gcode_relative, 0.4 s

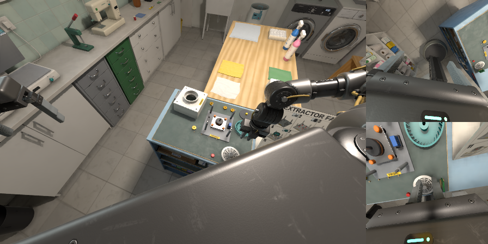R 279 -423 132, 1 0 -100, -64 -77 -1, 24. L 410 280 453, 0 0 -100, 0 -100 0, 110. Base. Head -20 58. Camera 115 -24 742, 50 -18 -85, -34 -94 0

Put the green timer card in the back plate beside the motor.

T1 G91 G1 X-64.1 Y7.4 Z-34.1 A0.0 B0.1 C-0.2 S23.9
